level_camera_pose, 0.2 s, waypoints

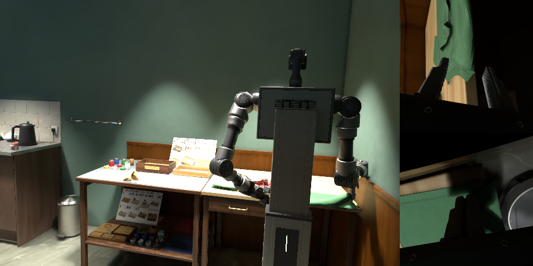R 979 561 1671, 19 98 4, -26 8 -96, 3. L 504 598 1686, 77 37 52, -31 93 -21, 49. Base. Camera 1423, 0 12 99, 100 -3 0
R745640668519598504474508404003 L626650672577537552469593479049 B500500500

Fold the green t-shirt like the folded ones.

R746645674513597481475485404002 L626649671576538552469593478049
